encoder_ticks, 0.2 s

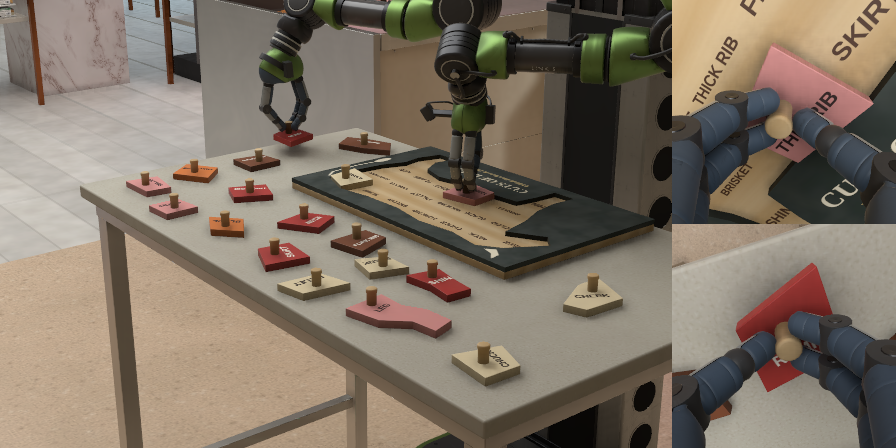R joints 66 -10 103 30 -74 120, 259 -516 908, -9 2 -100, -98 17 9, 6, tips 0 -13 146, 12 11 147, -12 10 147. L joints -52 -15 105 35 -94 85, 208 -28 897, 6 5 -100, -85 -51 -8, 8, tips 0 14 145, 12 -11 147, -12 -11 147. Torso joints 794. Base. Camera 1424 1324 1475, -54 -77 -34, -82 58 -2
2798,1931,3217,2387,1211,3413,6,0,-13,146,12,11,147,-12,10,147,1455,1878,3240,2448,976,3010,8,0,14,145,12,-11,147,-12,-11,147,794,0,0,2048

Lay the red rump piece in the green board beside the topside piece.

2775,1926,3288,2379,1152,3446,5,0,-12,145,12,10,147,-12,6,147,1452,1873,3262,2444,968,3020,23,0,20,145,12,-20,147,-12,-21,147,794,0,0,2048
